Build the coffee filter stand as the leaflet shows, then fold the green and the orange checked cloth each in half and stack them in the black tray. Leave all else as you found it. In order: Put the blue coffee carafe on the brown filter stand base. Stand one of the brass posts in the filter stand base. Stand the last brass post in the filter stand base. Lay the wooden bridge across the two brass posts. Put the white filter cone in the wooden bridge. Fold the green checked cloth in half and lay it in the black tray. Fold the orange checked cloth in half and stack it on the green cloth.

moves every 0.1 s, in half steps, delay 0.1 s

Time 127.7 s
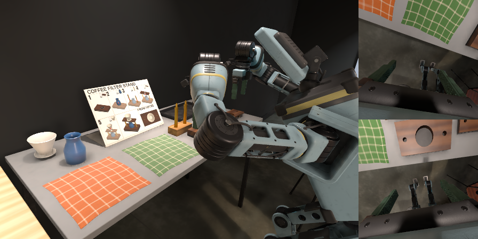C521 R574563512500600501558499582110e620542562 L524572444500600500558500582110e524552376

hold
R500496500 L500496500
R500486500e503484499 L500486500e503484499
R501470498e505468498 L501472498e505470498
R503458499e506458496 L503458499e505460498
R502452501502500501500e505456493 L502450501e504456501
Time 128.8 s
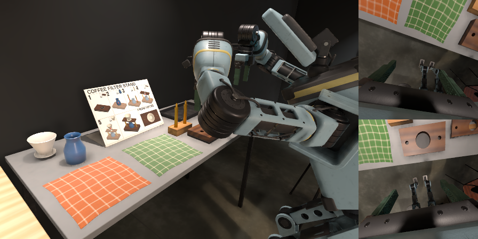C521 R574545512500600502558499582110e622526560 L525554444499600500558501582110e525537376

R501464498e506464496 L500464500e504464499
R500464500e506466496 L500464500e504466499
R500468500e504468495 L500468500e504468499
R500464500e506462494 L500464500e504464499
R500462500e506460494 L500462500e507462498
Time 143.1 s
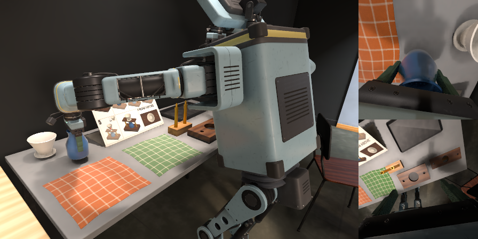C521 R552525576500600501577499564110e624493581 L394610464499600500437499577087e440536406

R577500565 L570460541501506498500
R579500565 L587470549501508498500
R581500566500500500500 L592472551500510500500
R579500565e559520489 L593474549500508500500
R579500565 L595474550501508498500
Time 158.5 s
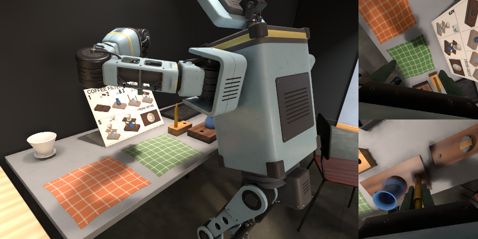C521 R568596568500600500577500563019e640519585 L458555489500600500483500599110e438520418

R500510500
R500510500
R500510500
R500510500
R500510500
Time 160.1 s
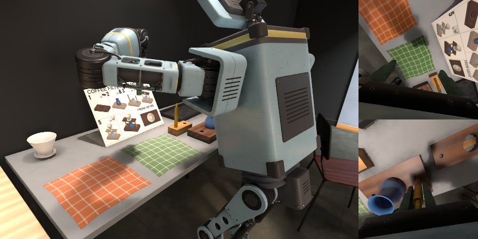C521 R568600568500600500577500563031e639521585 L456555488500600500483500599110e438520417

R500496500 L451500460
R500476500 L457500464
R500454500500496500500 L469500474
R496430499500484500500 L484500486
R491412497500472500500
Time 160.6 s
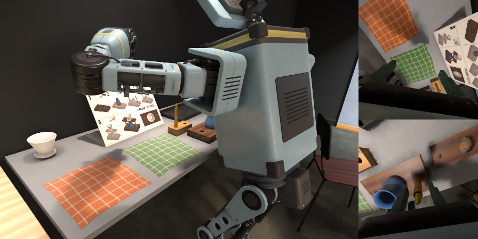C521 R568593568500600500576500565050e641519585 L446555479500600500483500599110e439522406

R469418487500464500500e470458500
R444434478500458500500e437456506
R422460469501456498500e409468511
R407482463500458500500e389480508
R401500461500462500500e387486503
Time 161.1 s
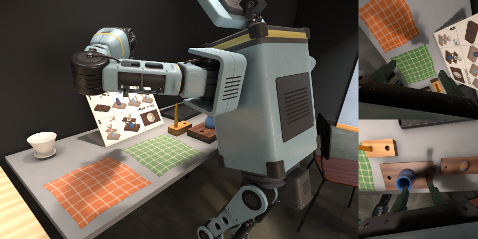C521 R554576562500600500547500588050e630509585 L445555479500600500483500599110e439522406

R399500463499462502500e387492495
R401502461499464502500e392496488
R404506460500464500500
R401502461502464501500
R403500462499466502500
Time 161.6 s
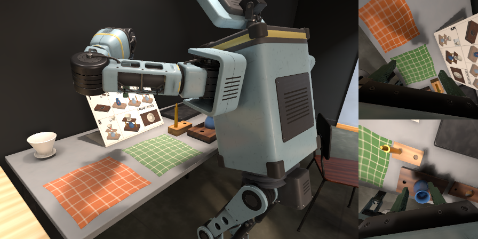C521 R527576552501600500514500599050e599507584 L445555479500600500483500599110e439522406

R407500463499466502500
R414502468501468503500e418504461
R433502475501476503500
R455502484500484500500 L500500500
R477502492500492500500
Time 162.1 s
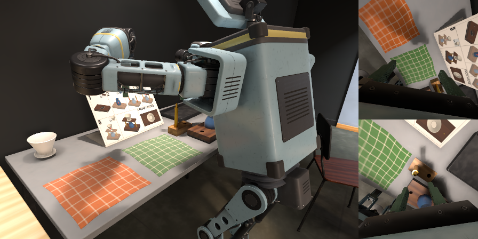C521 R505577543500600500486500599050e576509575 L445555479500600500483500599110e440522406

hold
hold
hold
R489516501
R481536500
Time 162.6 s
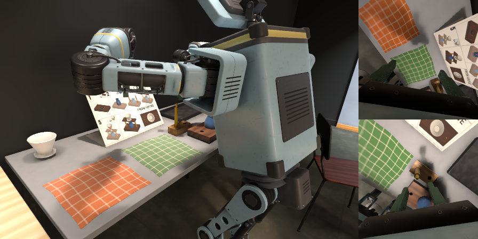C521 R503577543500600500484500599050e573510573 L445555479500600500483500599110e440522406

R480560497
R484574499499500502500
R492578499
R498568499
R500554500
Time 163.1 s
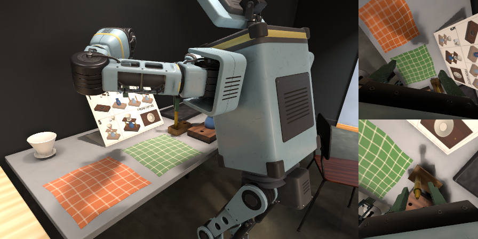C521 R499594542500600500484500599050e568520572 L445555479500600500483500599110e439522406

R500538500
R500520500
hold
R500500500
hold
R500500500500500500460
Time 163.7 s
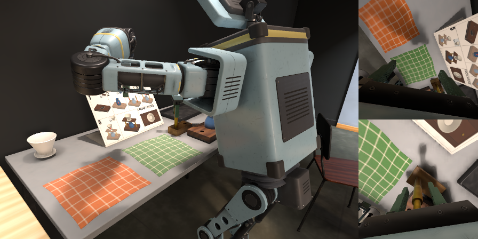C521 R499601542499600500484500599050e568525571 L445555479500600500483500599110e440522406

R500500500500500500460
R500500500500500500460
R500500500500500500471
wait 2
R500496500
R500480500
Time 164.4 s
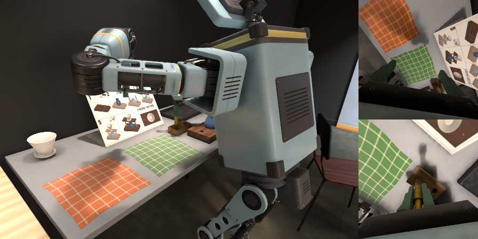C521 R499601542499600500484500599019e568525571 L445555479500600500483500599110e440522406

R500458500
R502442501e506460502
R507434498
R527450490
R548470483
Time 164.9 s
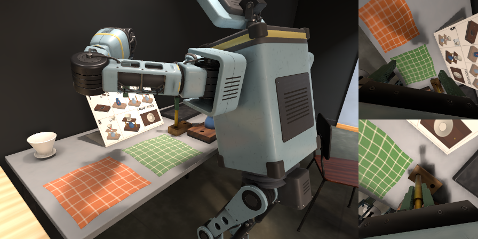C521 R500590542499600500484500599019e569518572 L445555479500600500483500599110e439522406

R569490477
R584498472
R591502468
R591500468
R582502471e541488516
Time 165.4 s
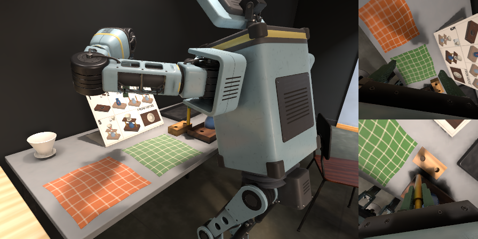C521 R519587536499600500484500599019e581513578 L445555479500600500483500599110e439522406

R570506476e532490511
R546514484
R524522491
R507518498
hold
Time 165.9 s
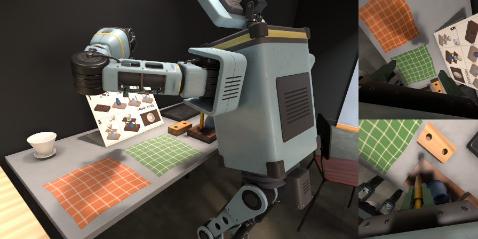C521 R534590530499600500484500599019e588513581 L445555479500600500483500599110e440522406

R500498500
hold
hold
hold
R501502498
R503506499
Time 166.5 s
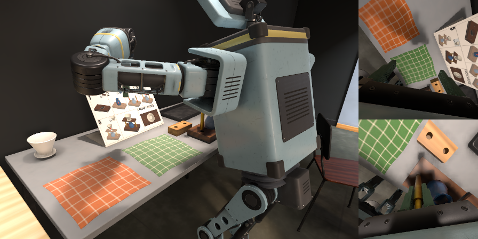C521 R534590530499600500484500599019e588513581 L445555479500600500483500599110e440522406

R505510498
R503510497
R503510499
R500510500
R500510500
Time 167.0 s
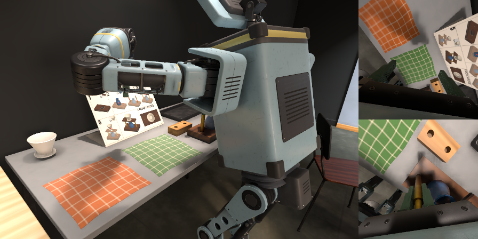C521 R535593529499600500484500599019e588514582 L445555479500600500483500599110e440522406

R500510500
R500512500
R500512500
R500510500
R500510500
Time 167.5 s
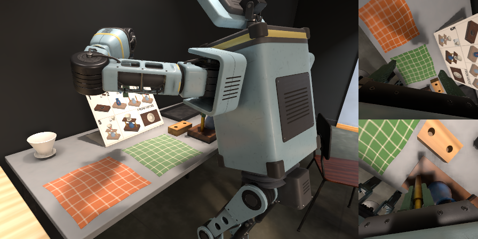C521 R535596529499600500484500599019e587517582 L445555479500600500483500599110e440522406

R500510500
R500510500
R500510500
R500510500
R500510500
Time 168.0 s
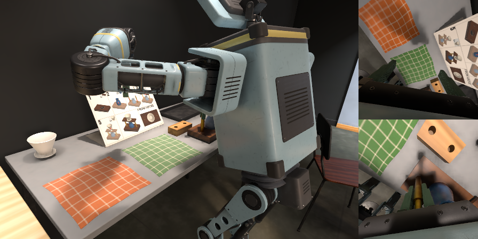C521 R535599529499600500484500599019e587519582 L445555479500600500483500599110e440522406

R500510500
R500510500
R500500500
hold
hold
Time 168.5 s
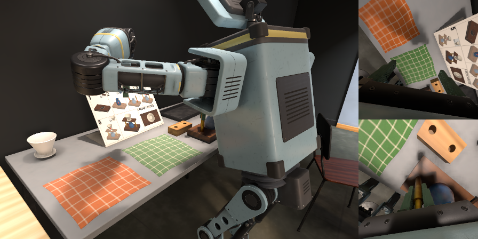C521 R535600529499600500484500599019e586519582 L445555479500600500483500599110e440522406

hold
hold
hold
R500500500500500500531
hold
hold
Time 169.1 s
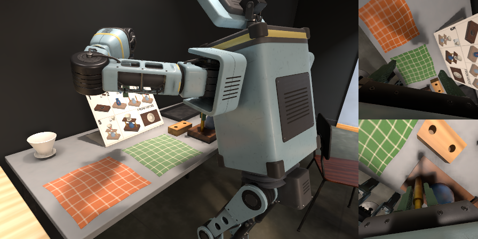C521 R535600529499600500484500599036e587519582 L445555479500600500483500599110e440522406

hold
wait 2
R500498500
R500482500
R500460500500504500500
R501434503500520500500
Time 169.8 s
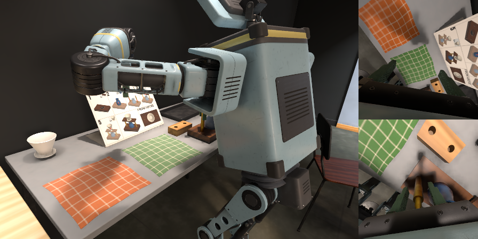C521 R535597529499600500484500599050e587519582 L445555479500600500483500599110e440522406

R504414506501542498500
R514414520501556498500e537444502
R525430536498560499500e559454508
R538454555498564499500
R545478571500564500500
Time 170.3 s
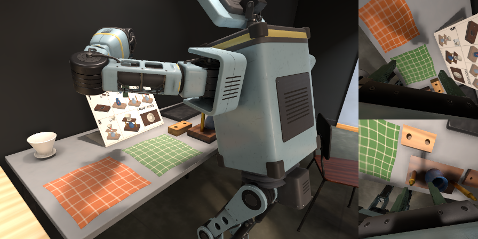C521 R539577535499600500528500596050e596506582 L445555479500600500483500599110e440522405

R552492582500564500500
R556498587499562497500
R558500590499560497500e602506504
R558500590500560500500
R560504591502562501500
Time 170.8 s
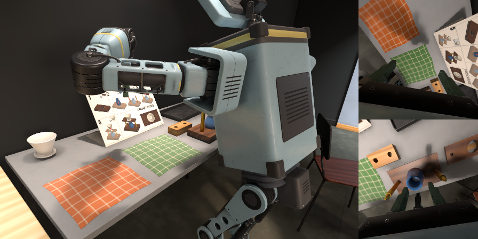C521 R554576558500600500578501563050e622507586 L445555479500600500483500599110e440521405

R560512591501562498500
R556524587501564498500
R555540585501564498500e562526487
R551554579500562500500e551526488
R547562573500562500500e539528490
